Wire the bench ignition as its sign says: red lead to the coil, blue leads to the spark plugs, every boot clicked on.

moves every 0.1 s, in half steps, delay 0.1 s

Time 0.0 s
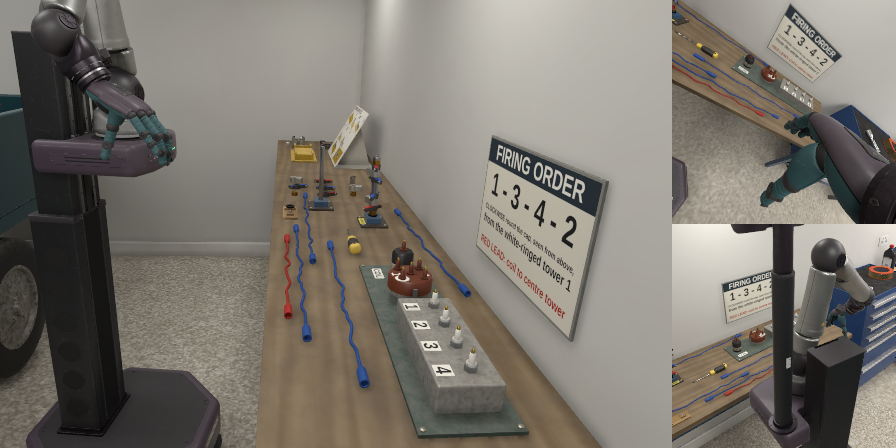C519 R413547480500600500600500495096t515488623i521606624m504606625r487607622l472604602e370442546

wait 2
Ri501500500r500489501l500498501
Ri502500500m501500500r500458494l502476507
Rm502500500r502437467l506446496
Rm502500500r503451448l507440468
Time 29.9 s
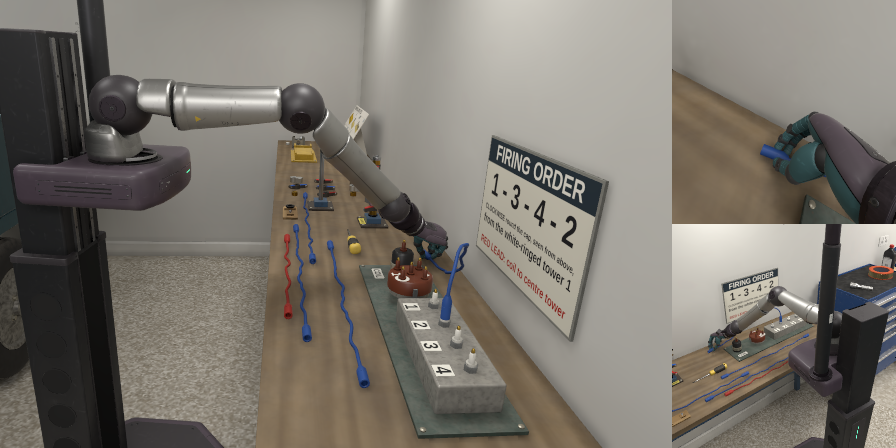C519 R573626570507592538596484522009t516534624i524558625m507559624r490542556l478542551e486526508

R496500498
Re501518474
Re502520472
R496484498496498498500e504504469
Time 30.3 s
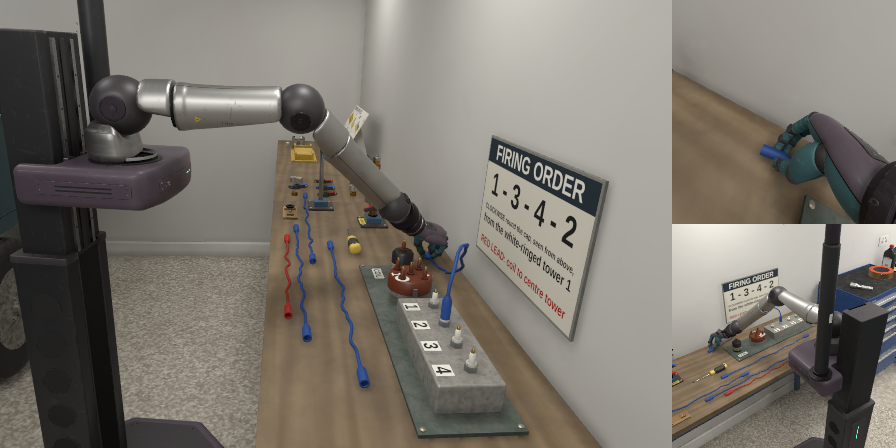C519 R573626570507592538596484522009t516534624i524558625m507559625r490543556l478542551e486526508

R496456500492496494500e502476468
R494426499485492489500t502525490i497486495m498488495e500456458
R494404499477488483500t502522492i498488496m498490496e491410500
R488404488470486479500t502521493
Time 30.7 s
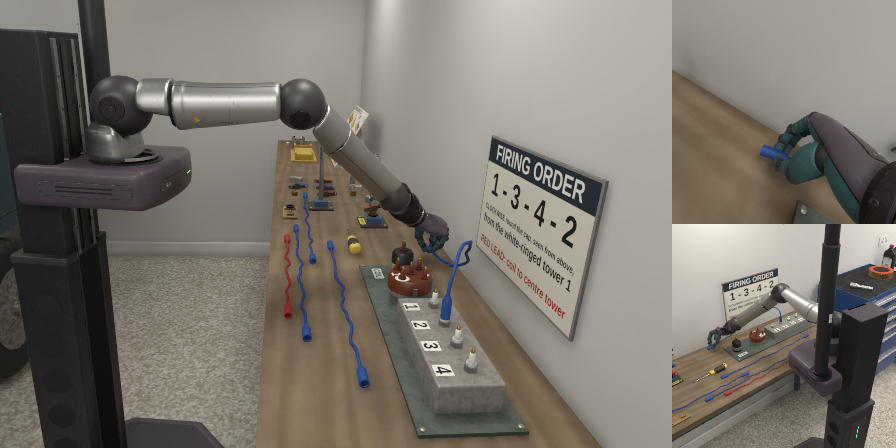C519 R573617570510594532594481527009t515534624i524558626m506559625r490543556l478542551e486520502

R485408475465484475500t502522491m500490495
R477424454465484475500t503526489i497487494m500489494r500501500
R475438435465484475500t504529487i496486494m500487493
R473444425465484477500t503522492i497489496m499490496
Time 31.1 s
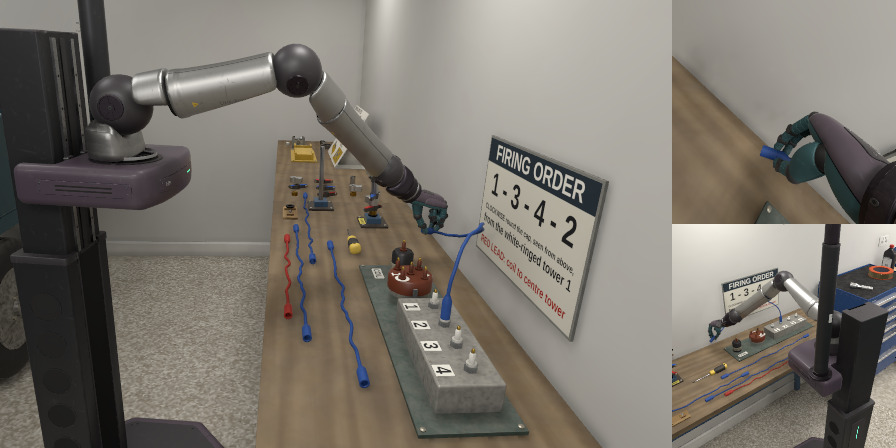C519 R570603563522597513588474540009t515534624i524557625m507559625r490543556l478542551e483504498

R471448425463484476500t503521492
R469450426463484476500
R470452424464484474500m500490495
R470456422465484475500e474458448
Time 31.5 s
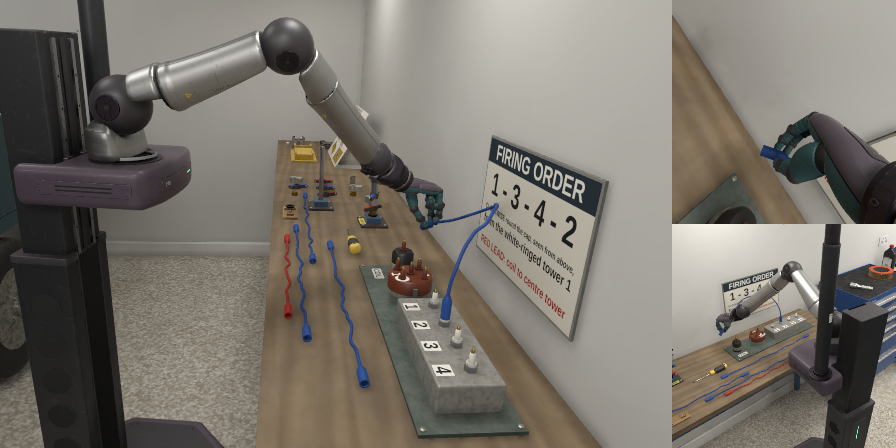C519 R566595550536593495580472554009t515534624i524558626m506559625r490543556l478542551e479494490

R471462420465484475500e473462450
R470468422465484477500e474468452
R470472422463484476500e474470457
R470478422463484476500e476476458
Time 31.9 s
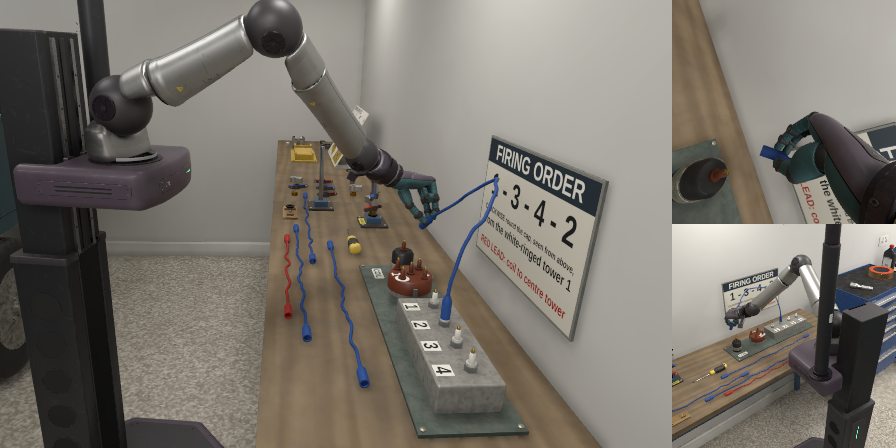C519 R562588536550584480570474567009t515534624i524558626m506559625r490543556l478542551e474488481

R471484420465484475500e478482458
R471490420465484475500e480488462
R471496420465484475500e482492463
R470498422463484476500e484496464
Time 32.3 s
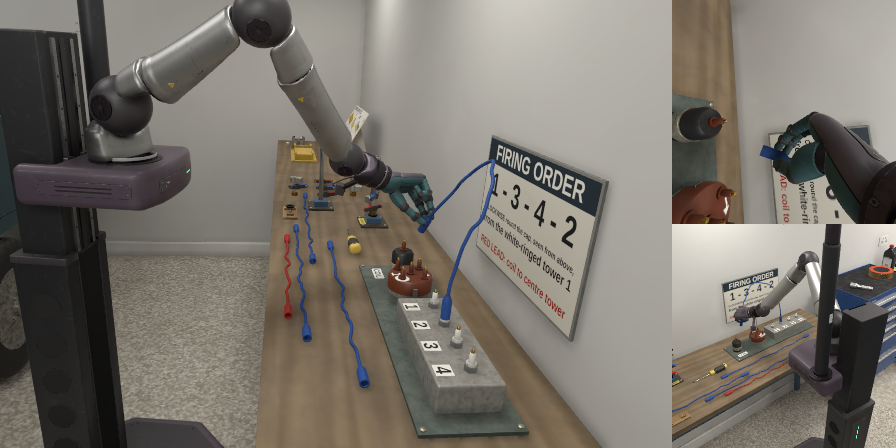C519 R557586521566568468558481579009t515534624i524558626m506559625r490543556l478542551e470485474

R471500420463484476500e485500462
R473502421465484477500e485502462
R473504421465484475500
R481516432469484477500
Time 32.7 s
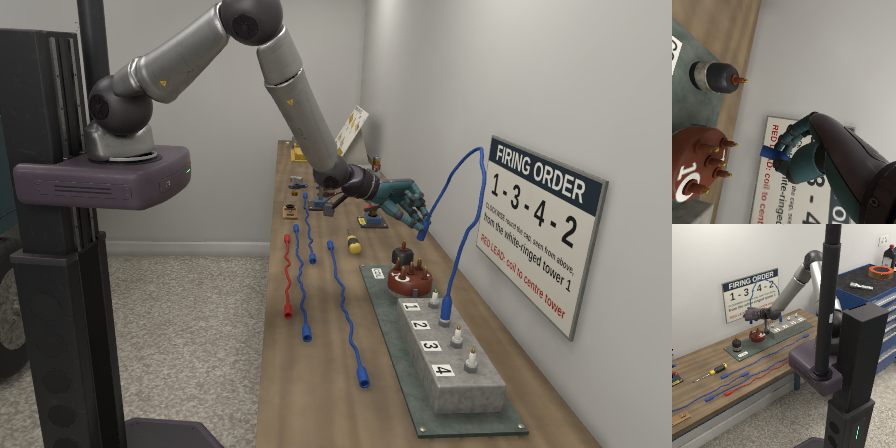C519 R554586509576553463549490587009t515534624i524558626m506559625r490543556l478542551e468485468

R495536449470486479500
R508548468476490484500
R513550482484494488500
R509534491490496493500
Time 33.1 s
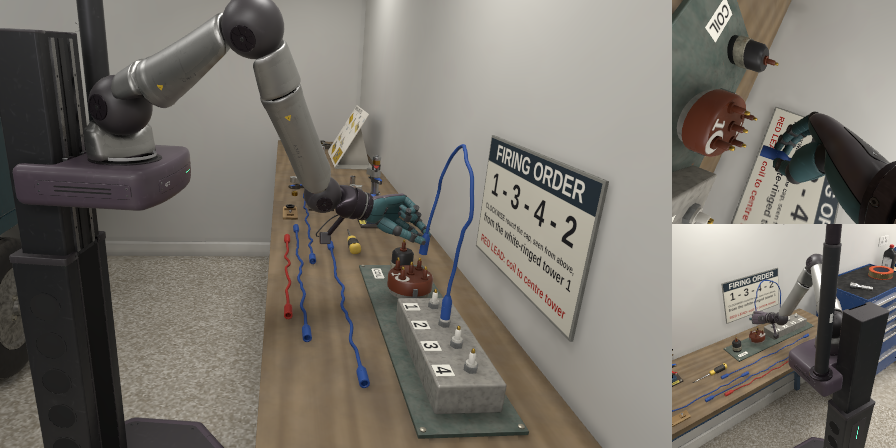C519 R554592501584538461542499591009t515534624i524558626m506559625r490543556l478542551e470492466

R504518497495498496500
hold
hold
R498498499
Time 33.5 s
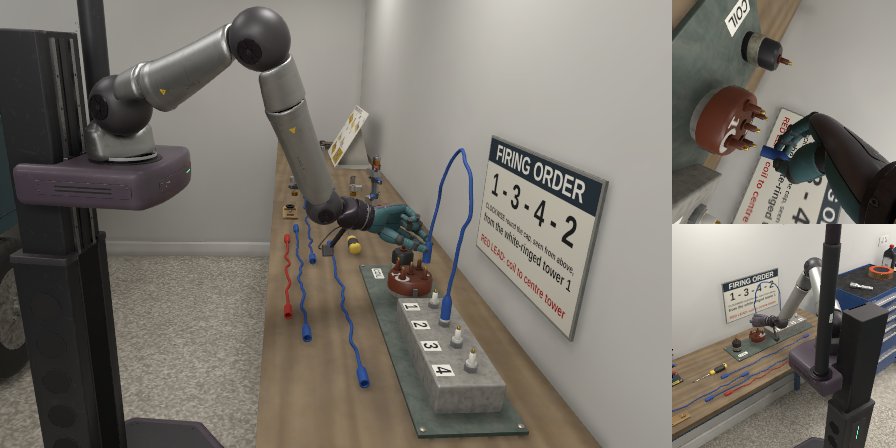C519 R555594501585536461541500591009t515534624i524558626m506559625r490543556l478542551e472494466

hold
hold
Rt504521492
hold
hold
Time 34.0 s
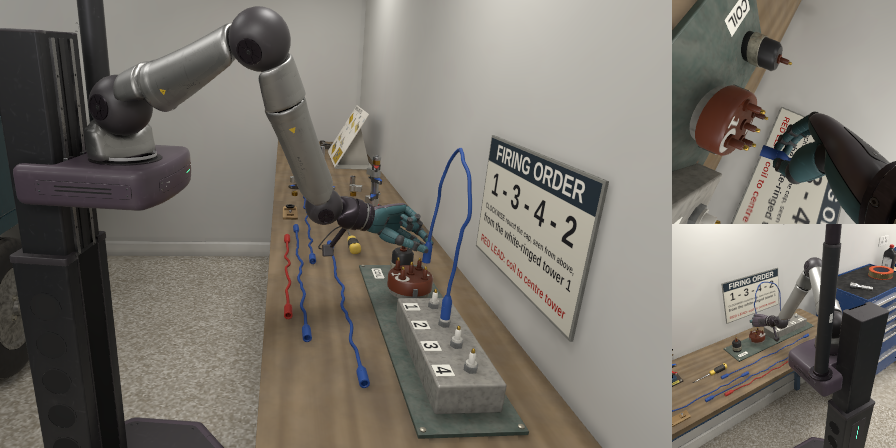C519 R555594501585536461542500591009t516534624i524558626m506559625r490543556l478542551e472494466

R500498500
hold
hold
hold
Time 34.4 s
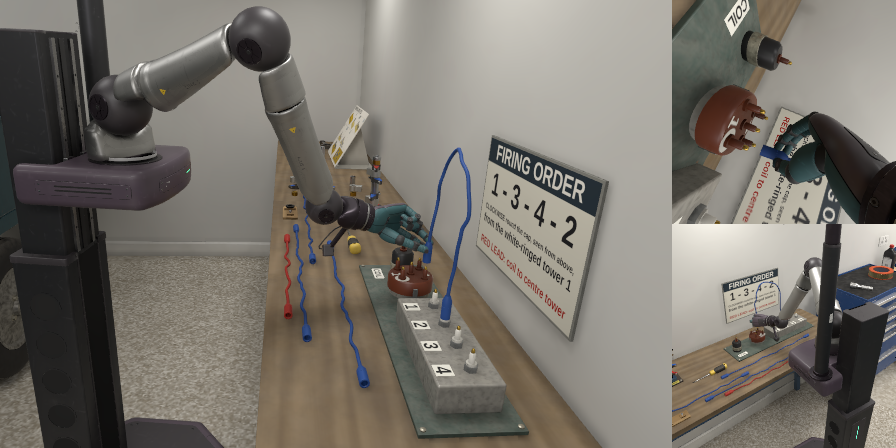C519 R555594501585536461542500591009t516534624i524558626m506559625r490543556l478542551e472494466

R498504499505500503500
R496510498509500504500
R496516498509500504500
R498518499
R498520499e505520494
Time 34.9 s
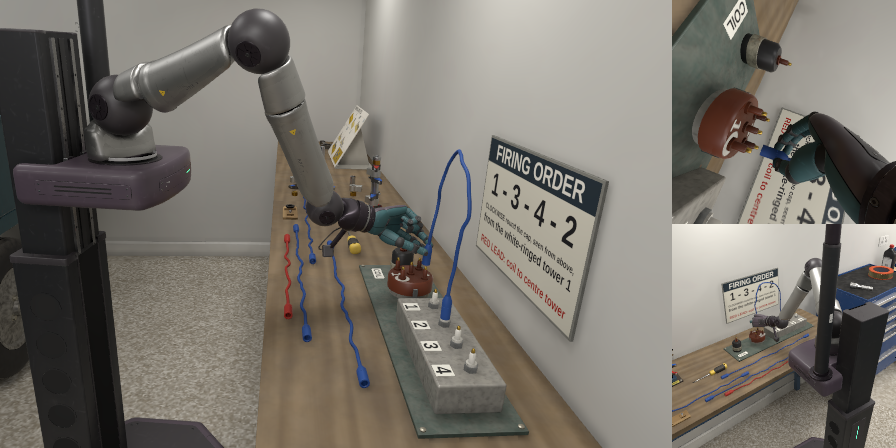C519 R555596501584539463542497591009t516534624i524558626m506559625r490543556l478542551e472496465

R498520499e505522494
R498516499e503518493
hold
hold
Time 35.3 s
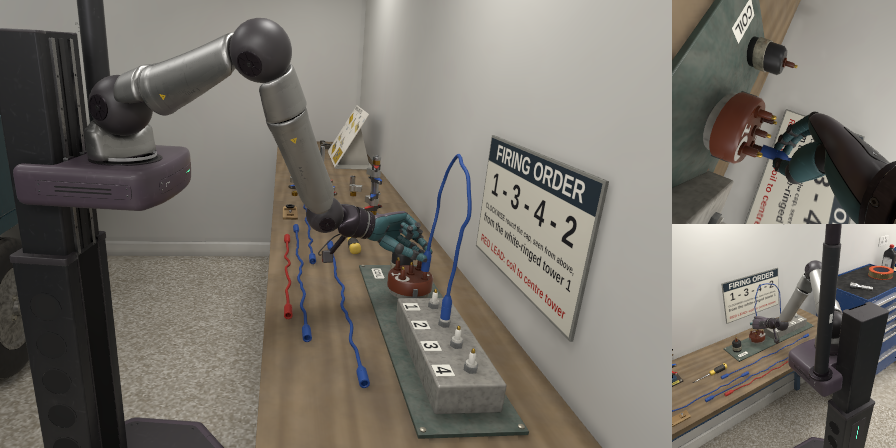C519 R555600501584539463541497591009t516534624i524558626m506559625r490543556l478542551e473499464

hold
R499504497t504525490i497486494m499488494
R498510495t505536482i496480491m499483491
R499514493t506538480m499482490
R497518492t507542476i496477489m498479488
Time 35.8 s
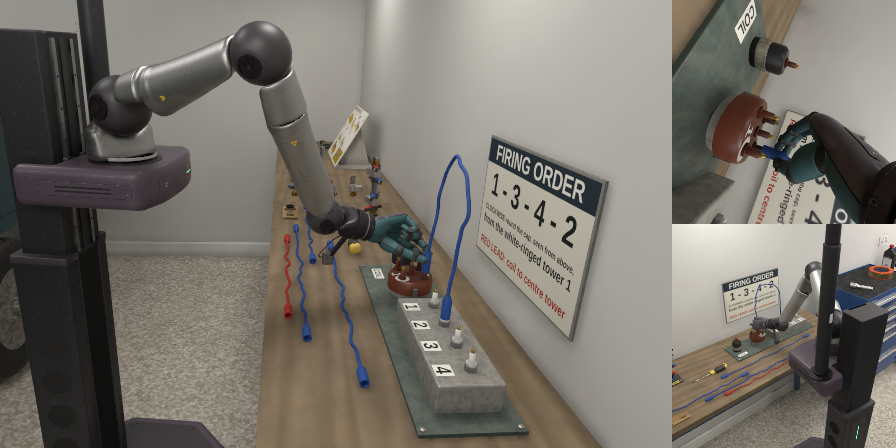C519 R555600501584539463541497591008t516534624i523557625m508559625r490543556l478542551e473500463

R495524491t508546471i495475487m495477486
R495526491t509550466i495473485m496475484
R498524490t509549466m499476485
R496526489
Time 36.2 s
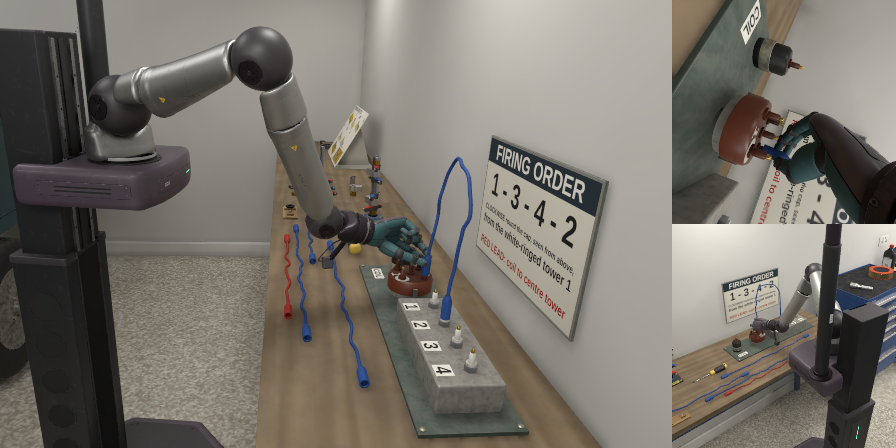C519 R555602501585538463541496591007t515535624i524557625m506558624r490543556l478542551e473502463

R496526489t509549466
R497526488
R497524488
hold
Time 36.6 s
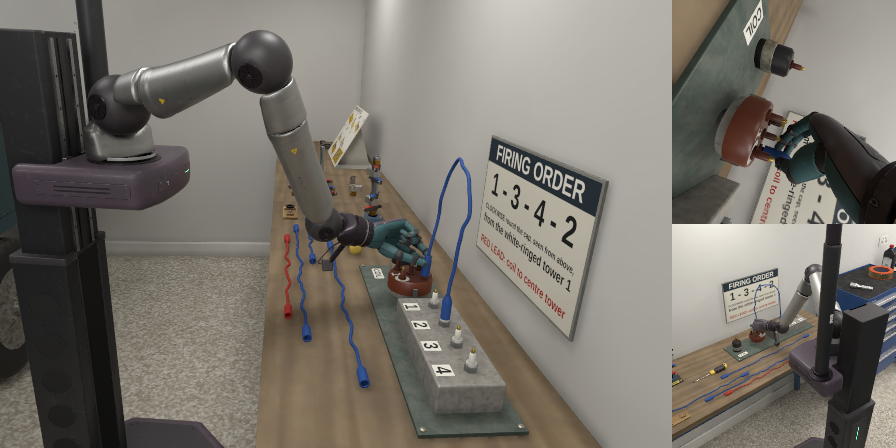C519 R555603501585538464541496591007t512536623i523557625m505560625r490543556l478542551e474504463

hold
hold
hold
R498524490
R499526493
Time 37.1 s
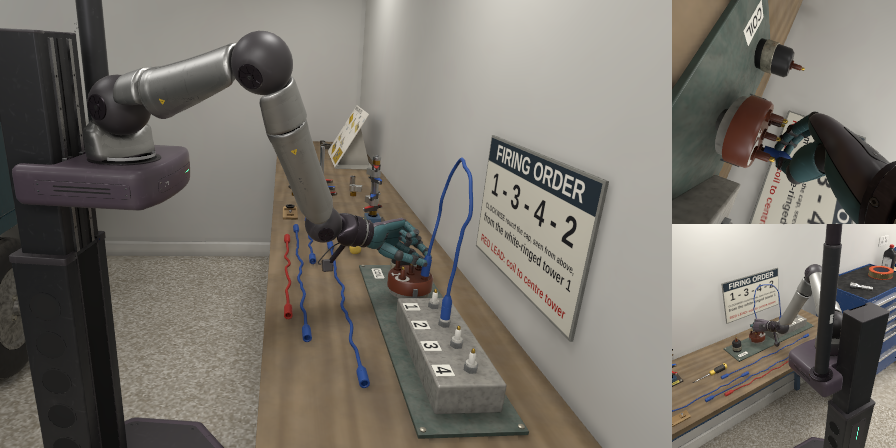C519 R555603501585538464541495591007t512536623i523557625m505560625r490543556l478542551e474504463

hold
R498526490
R496526485
R494526480
R492526479
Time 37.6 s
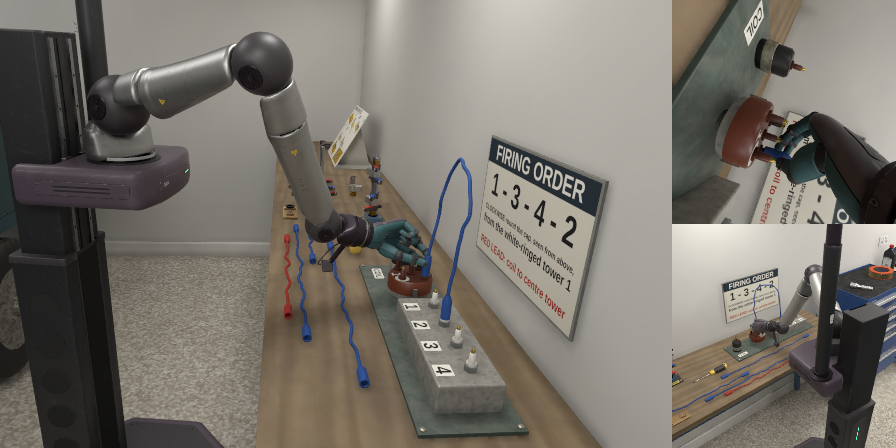C519 R555603501585537464541495591007t512536623i523557625m505560625r490543556l478542551e474504463

hold
hold
hold
hold
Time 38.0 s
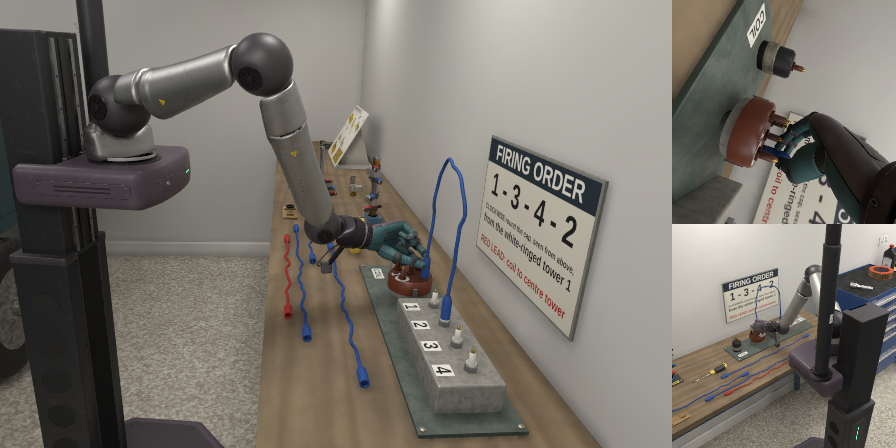C519 R555604501585538464540495591006t513537623i523558625m505560625r490543556l478542551e474504463

hold
hold
hold
R497506492499502502500t509546471i495475487m500477487
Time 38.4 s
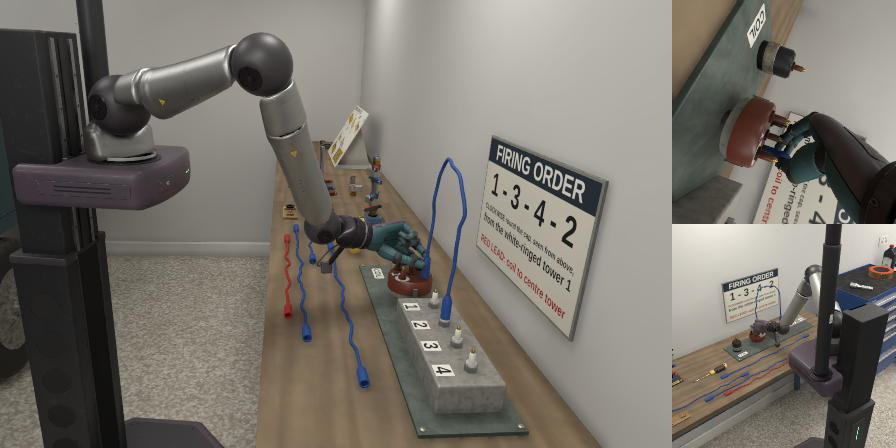C519 R555604501585538464540495591006t513537623i523558625m505560625r490543556l478542551e474504463

R498496499500500500500t504523491i498488495m500489495
R497494501t500499500i500501500m500500501
Rt499498500i499503500m500502500
Rt499496500i499504500m500504500
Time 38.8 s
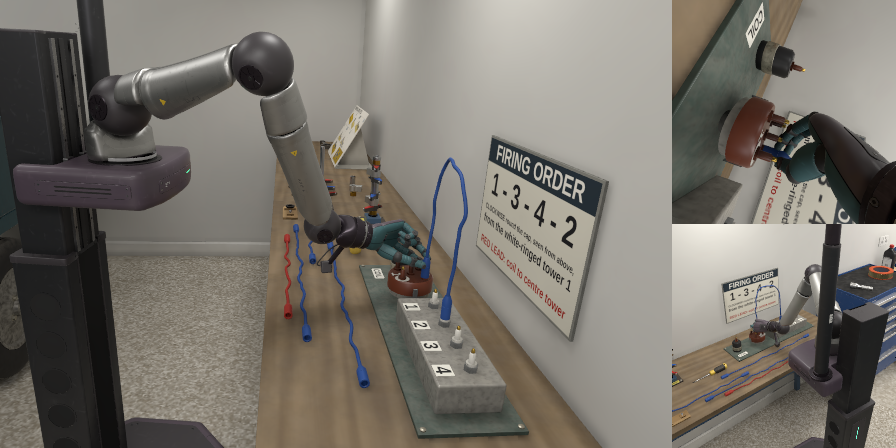C519 R555603501585538464540495591010t514535624i524560626m505561625r490543556l478542551e474503463

Rt500491500i500507500m500508500r500499502l500499501
Ri500507500m501509500r500498506l501498505
Rt502495500i500504500m501503500r500499504l501497504
Rm501498500r500498506l501499505
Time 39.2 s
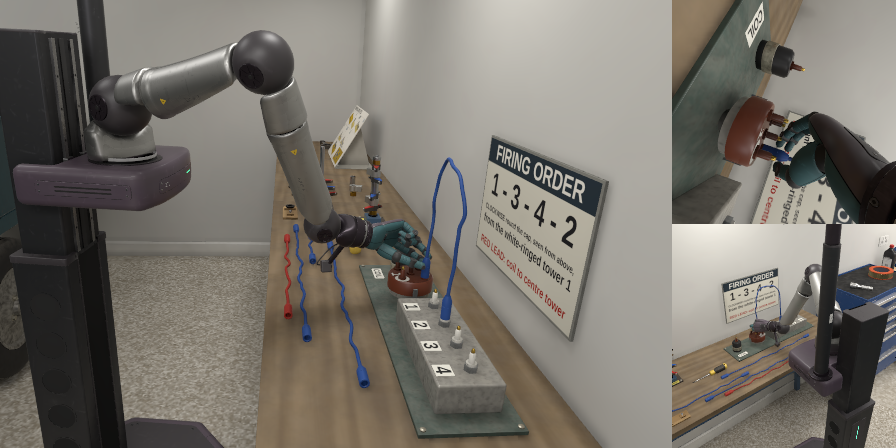C519 R555603501585538464541495591027t514527624i523567626m505570625r490542560l478540554e474503463

Rt501501501i500499500r500499505l500500503
Rr500498503l500500503
R487488505502500501500t500498500i500502500m500502500r500500502
R467470513505502503500e487474494
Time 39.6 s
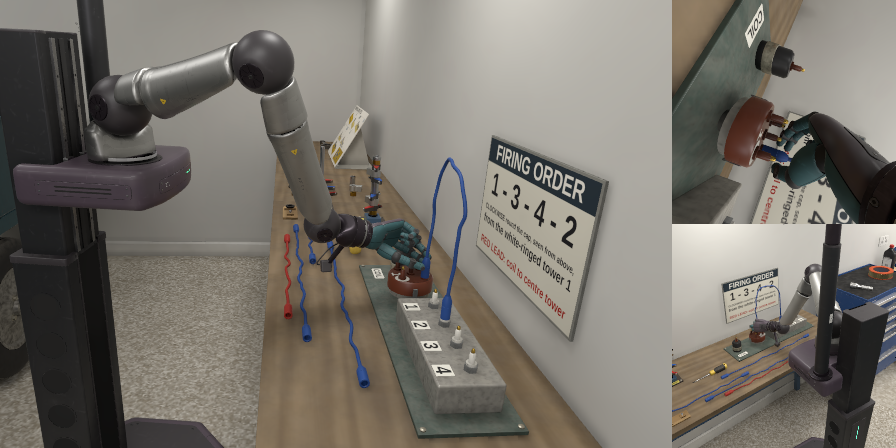C519 R554603501585538464540495591026t515526625i523567626m506567625r490540565l478539558e474503463

R445456527512506508500l500500501e480452495
R426450540522512515500e476446495
R420460562531516519500
R421480582534518521500
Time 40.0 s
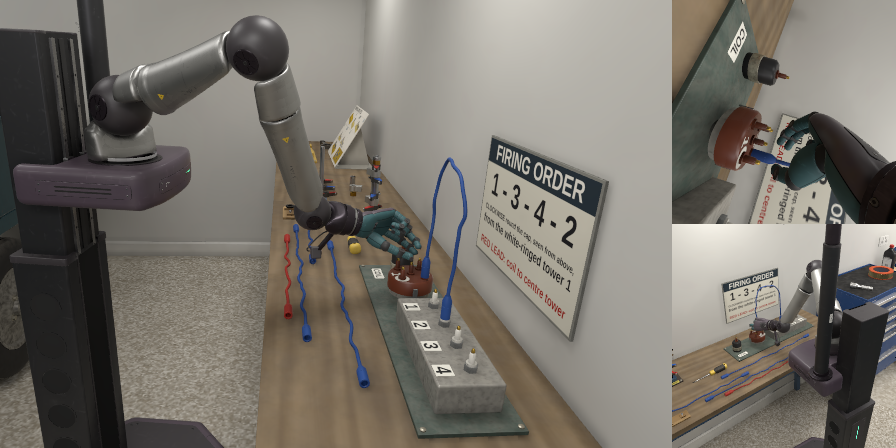C519 R545597506582545464545490589030t515524624i523569626m506569625r490540566l478539559e470494462

R427500598535518523500
R429510608535518523500e523514535
R429512608535518523500e526522534
R428512610534518522500e529530533
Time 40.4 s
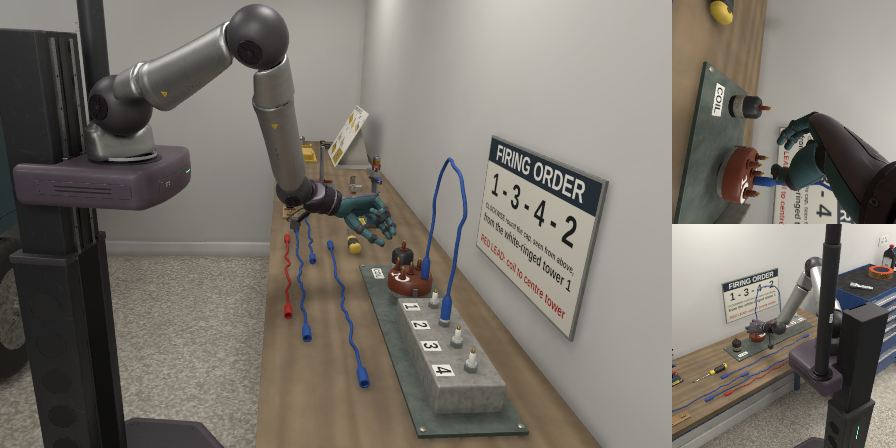C519 R533597523571563468556478580030t515524624i523569626m506569625r490540566l478539559e473495468

R430510606534518522500
R429512608535518523500
R430512606535518523500
R429514608535516523500e531556543
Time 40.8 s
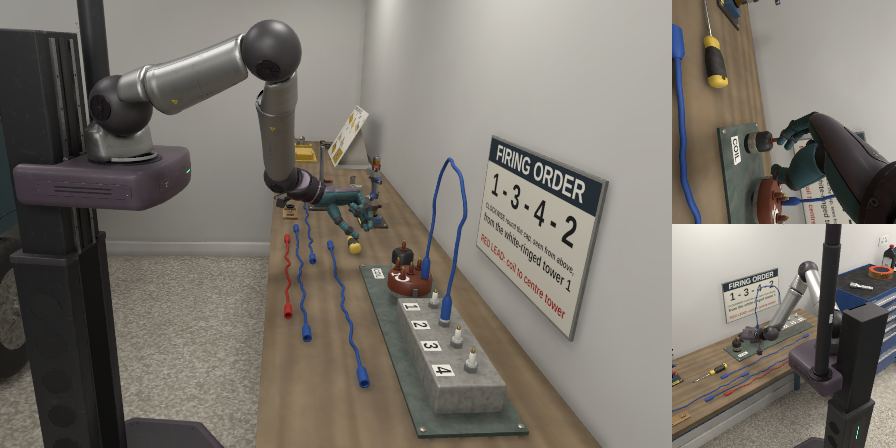C519 R519600544556580477569471566030t515524624i523569626m506569625r490540566l478539559e478501475

R430512606536516522500e530562540
R430512606536518522500e529570547
R431512605535518523500e525568554
R430514606535518523500e523574559
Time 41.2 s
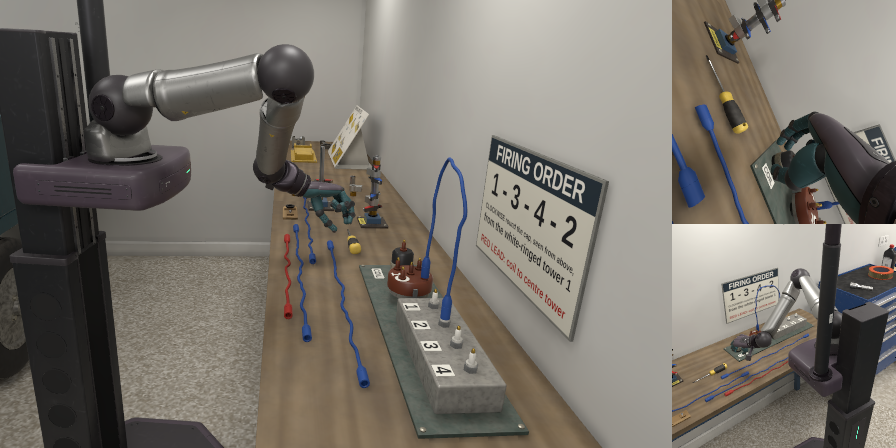C519 R506603563543590490579468552030t515524624i523569626m506569625r490540566l478539559e483512483

R431514605535516523500e518576561
R429514604536518522500e516580560
R429514604535518523500
R429514604535518523500
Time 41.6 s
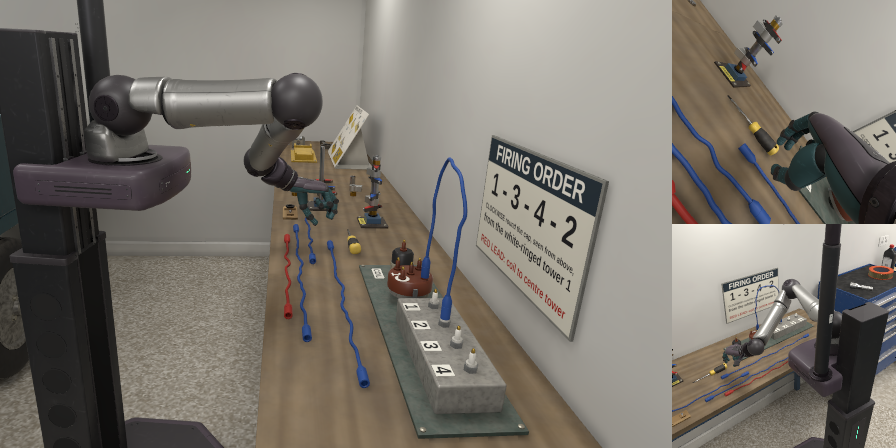C519 R496605580531595504587470538030t515524624i523569626m506569625r490540566l478539559e486525494

R431516605535518523500e499582572
R429516604536518522500e494586568
R438524590536516522500
R452538568534516521500
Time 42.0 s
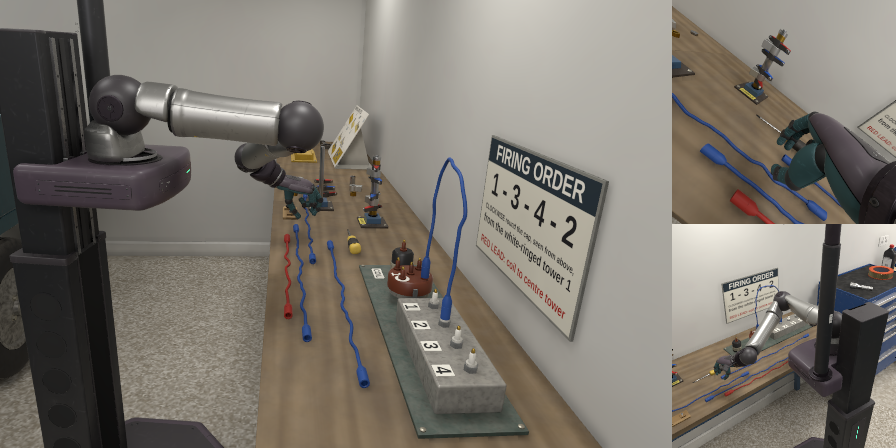C519 R483608599520596521594476523030t515524624i523569626m506569625r490540566l478539559e485539506

R471546539531514519500
R485544517522512515500
R494530504514506509500
hold
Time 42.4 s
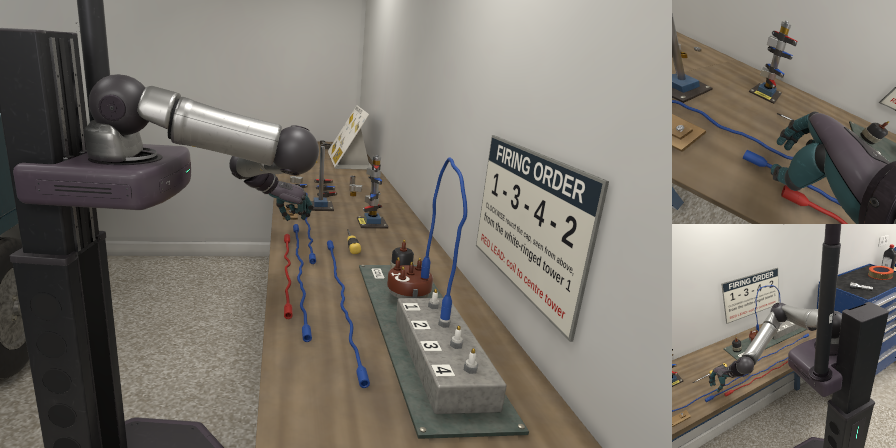C519 R478616607512593535598483511030t515524624i523569626m506569625r490540566l478539559e483549507

hold
hold
hold
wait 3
R498520514
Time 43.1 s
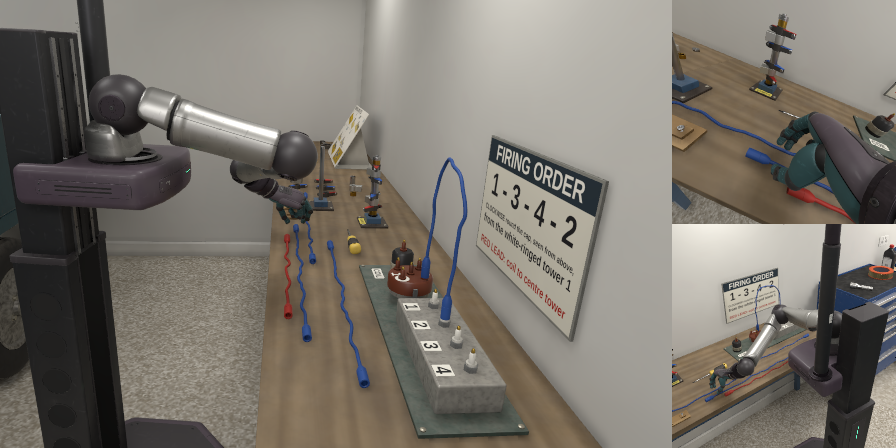C519 R478617607511592537598484511030t515524624i523569626m506569625r490540566l478539559e483549507

R500538529e489530528
R498550537
R501542531t500505500i500494500m500495500
R500528520
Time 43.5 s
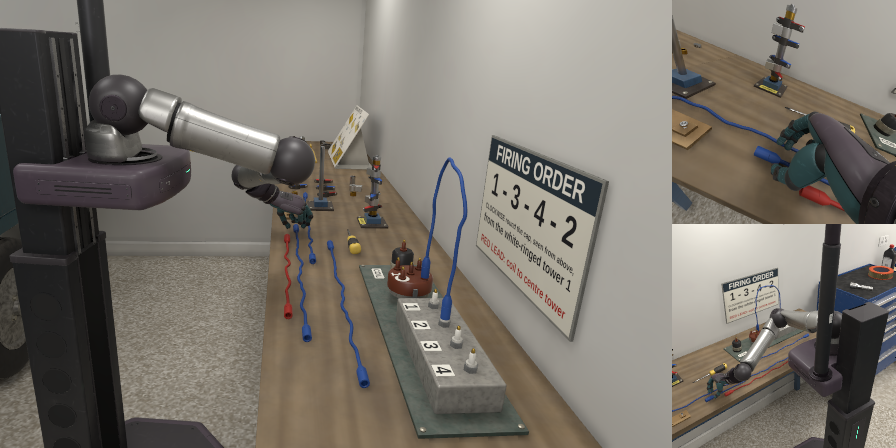C519 R478624612511592537598484511027t515525624i523568626m506568625r490540566l478539559e481554512

R499516506i500494500m500495500
Rt500504500i500494500m500495500
Ri500494500m500495500
R498500499t500503501i500494500m500495500
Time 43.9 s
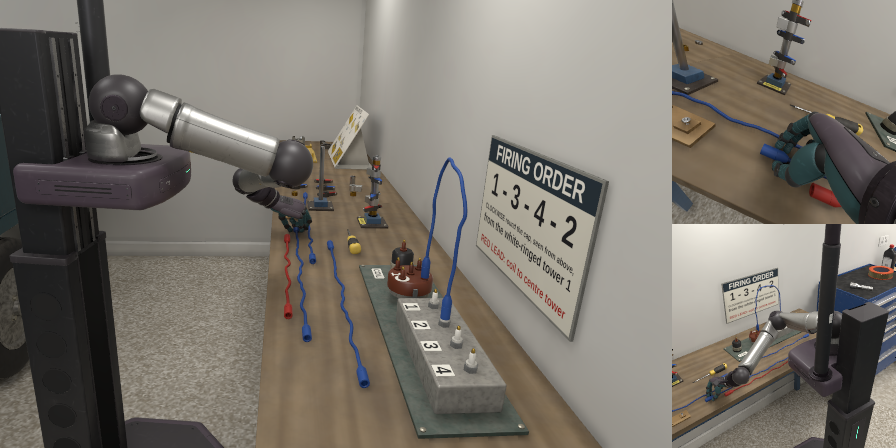C519 R479626613511592537598484511015t515531624i524560626m506561625r490540566l478539559e481555513

Rt500504500i500499499m500495500
Rt500501500i500497499m500499500
R498500499t501512496i499493497m500495497r500500499l501500499
Rt503523491i498487495m500490494r500500497l501500497
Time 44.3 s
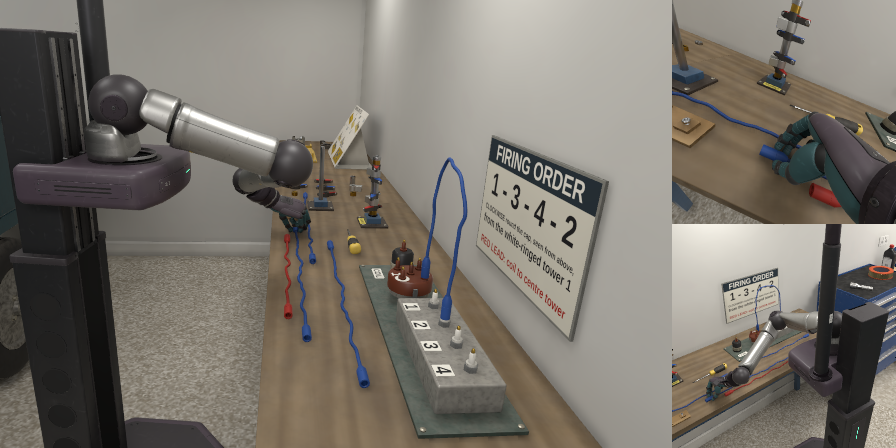C519 R479626613511592537598484511012t515531625i524558625m506559625r490540566l478539559e481555513

Rt504531487i497484494m499486493
Rt502523491i498488496m499490495r500500497l501500497
Rt502520493i497489497m499491496r500500497
Ri497489496r500500497l500500498
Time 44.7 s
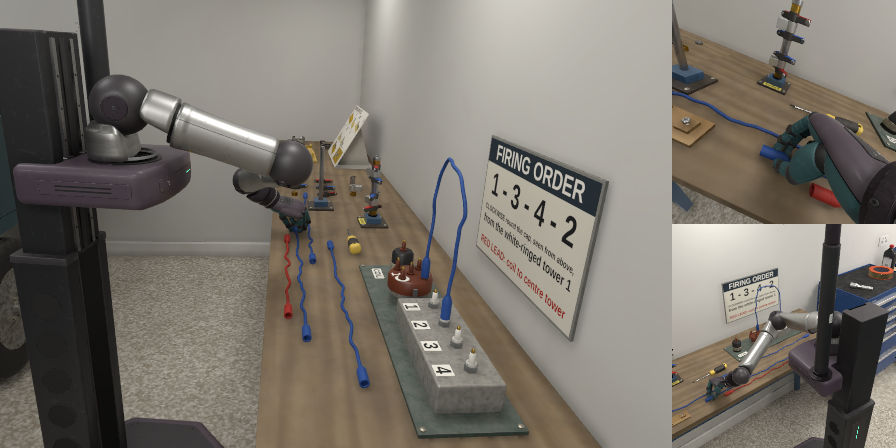C519 R479626613511592537598484511009t515533624i524557626m506558625r490540562l479540555e481555513

R499496497t503522491r500500497l500500498
R499478493t503525490i497487494m500489494r500500497l500500498
R500458482498500499500t503523491i498488495m500490495l500501498
R503452451492500498500t503520493i498489496m500491496r500501498l500501498e514466465
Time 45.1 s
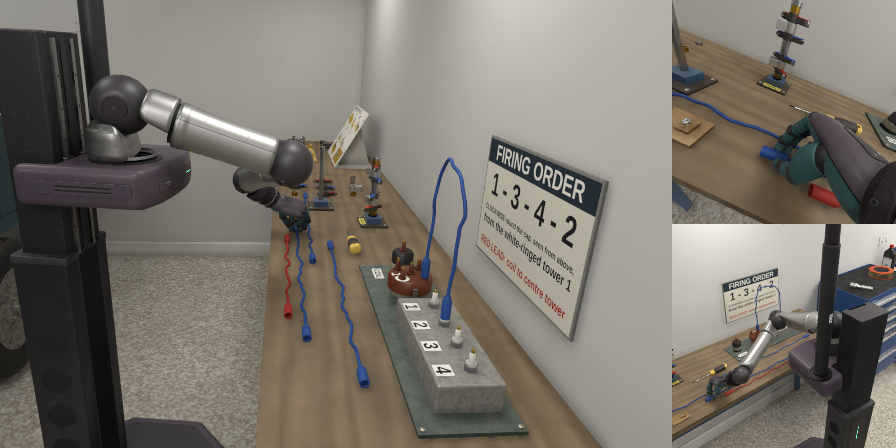C519 R479623613511592537598484511009t515533624i524557625m506558625r490540558l479540553e482553512

R507458415484500497500e516458448
R510470390478500494500l500501499e515458430
R512472382477500493500r499501499e513452425
R512474382476500495500t503523491i497488495m499489495l500501499e510450423
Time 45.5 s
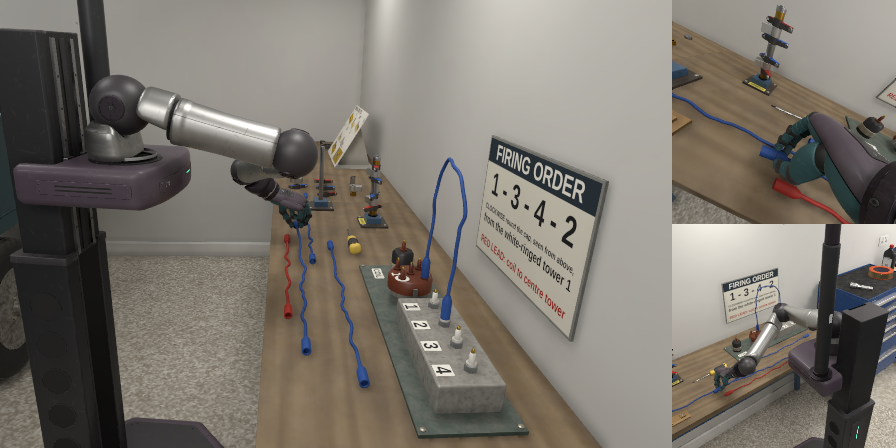C519 R480617596514595527598482512009t515533624i524557626m506558625r490541557l478541551e484546501

R511476383476500495500t503526489i497486494m499488494r499501499e506448426
R511476383476500495500t504529487i497485493m499487493r500502499e503446424
R509476383476500495500t504526489i498487494m499488494e498444424
R512474382476500495500t503520493i498490496m500491496e494438424
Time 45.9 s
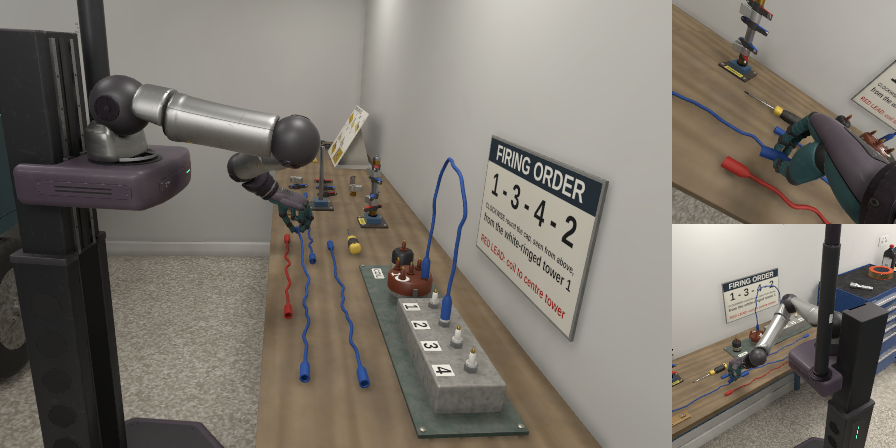C519 R483613573517598512597482515009t515533624i524557625m505558625r490543556l478542551e485537488

R512476382476500495500e489434429
R520474383474498494500
R529472387470498493500m499491495e481424436
R546468393466498493500e478420443
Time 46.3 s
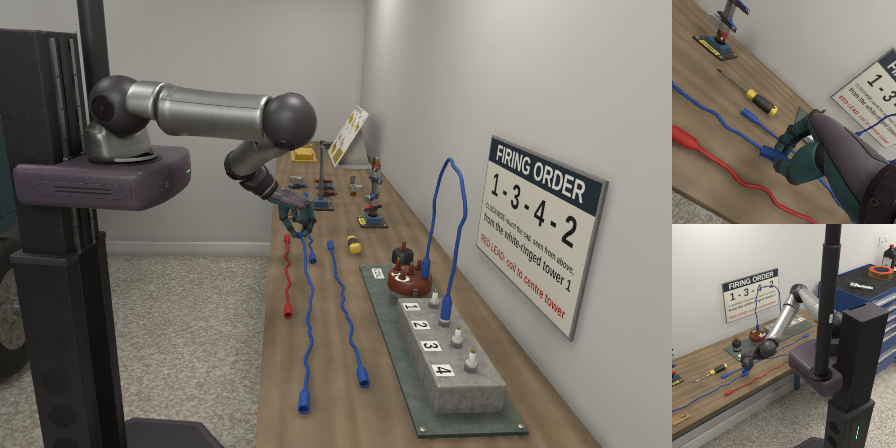C519 R487609553520598496596481519009t515533624i523557625m506558625r490543556l478542551e482525476

R562466405460498492500e480418462
R581464421456498490500e484414486
R595464439454498489500e490420506
R603464451453496491500e492430521
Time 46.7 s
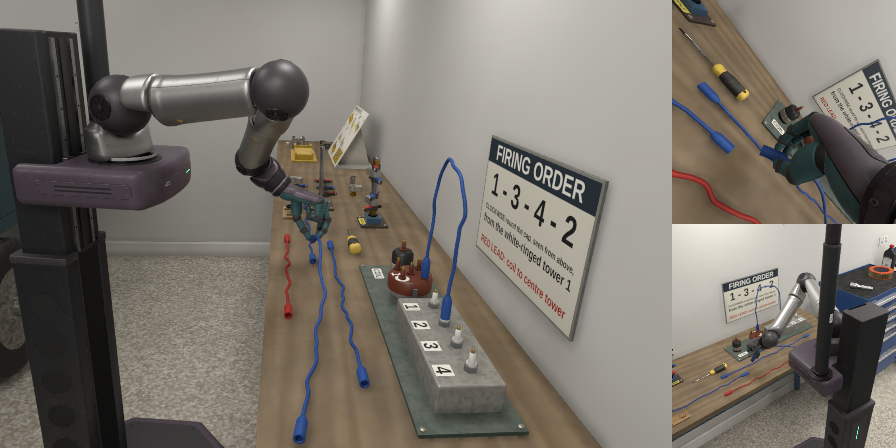C519 R499603540525594475595482525009t515533624i523557625m506558625r490543556l478542551e479511471

R607464460453496491500m500492496e496440531
R609464461453496491500e497448539
R608464463453496491500t503522492i498489496m500491496e500462538
R609464461453496491500t503525490i498487495m499490495
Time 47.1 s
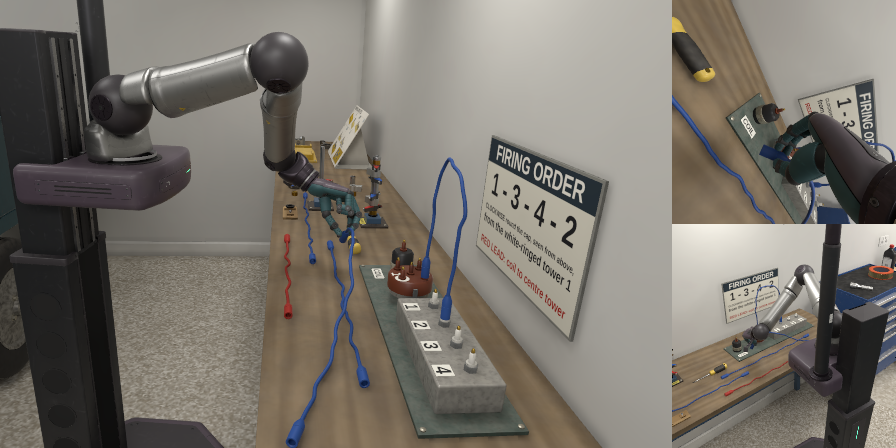C519 R520596531530580448594486532009t515533624i523557625m506558625r490543556l478542551e479501477

R608464463453496491500t504528488i498485494m499489494
R609466461453494491500t504529487m499488494
R609466461453494491500t504530487i496483494m499486494e506492538
R609468461453494491500e509502537
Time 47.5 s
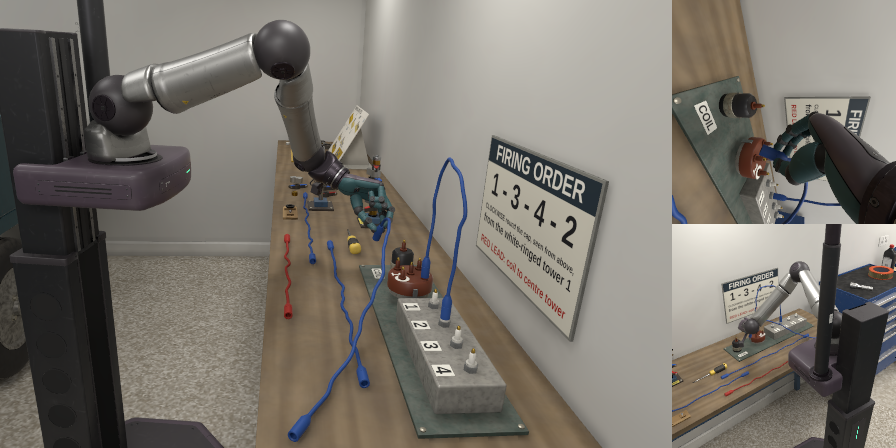C519 R540590524535562429592492538008t515534624i523557626m505557625r490543556l478542551e479497484

R604472458455494492500e510510536
R582498461459494494500e514524540
R556524465463496494500i498482492m501488494e517538534
R531544472473496496500e518546528
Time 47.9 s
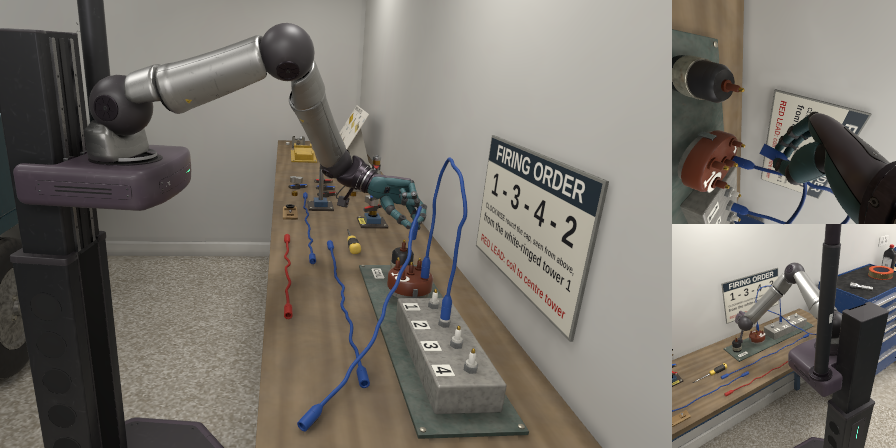C519 R553589517538544419591498542007t515534624i522557626m505556625r490543556l478542551e481501490

R514542480482496496500e515542520
R504528486490498498500t501523491i499486495m500492496e508528511
Rt501522492i499487495
Rm500492496
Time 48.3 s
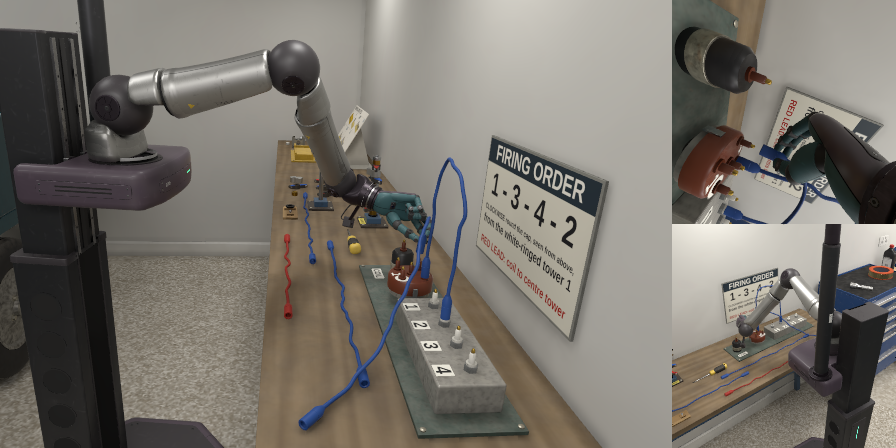C519 R555594515540536416590500543008t515534624i524557626m506557625r490543556l478542551e483506493

hold
hold
hold
hold
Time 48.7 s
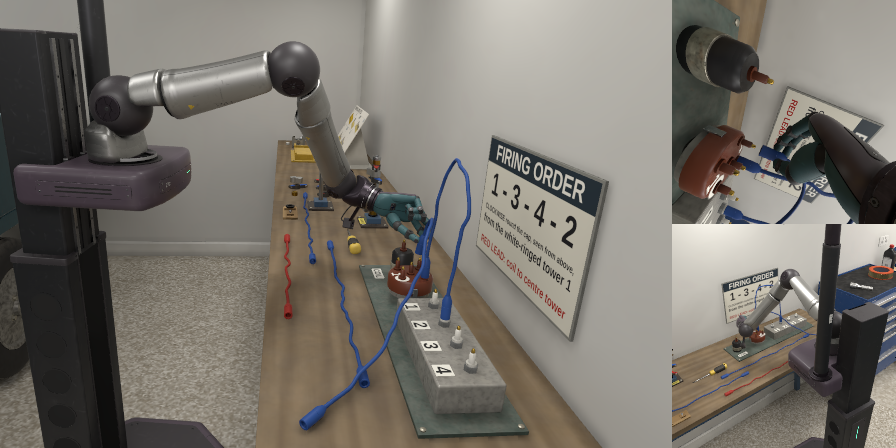C519 R555594515540536416590500543008t515533624i524556626m506557625r490543556l478542551e483506493

hold
hold
R498504499494500499500
R500512500491500500500
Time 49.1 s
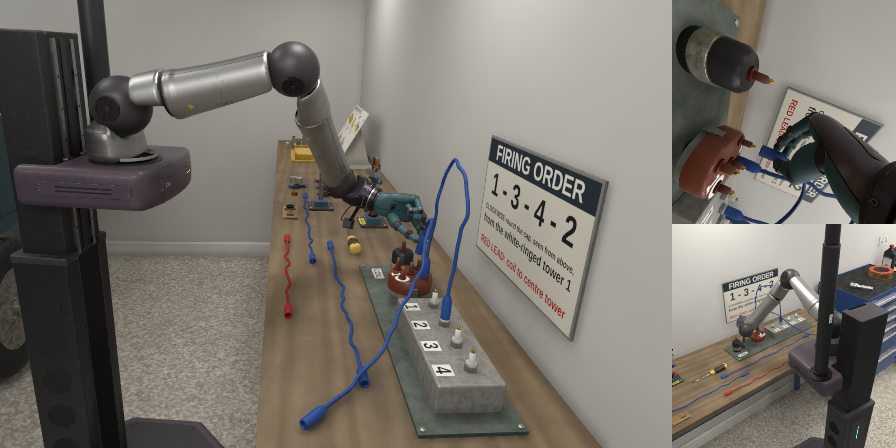C519 R556594515540535416590500543008t515533624i524556626m506557625r490543556l478542551e483506493

R500520500490500502500
R498522499
R499522497
R499520497
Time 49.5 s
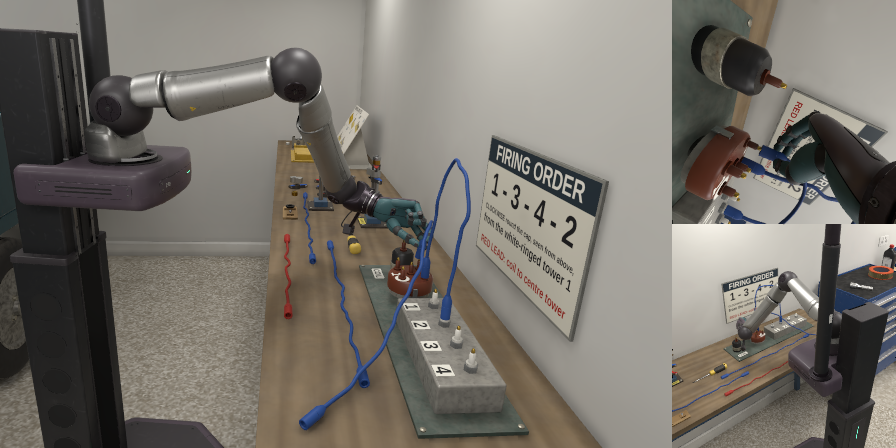C519 R556598515540532414590503543008t515533624i524556626m506557625r490543556l478542551e484510496

R498516499
hold
R496502498t503525490i497486494m500490495
Rt503528488i496485493m500489494
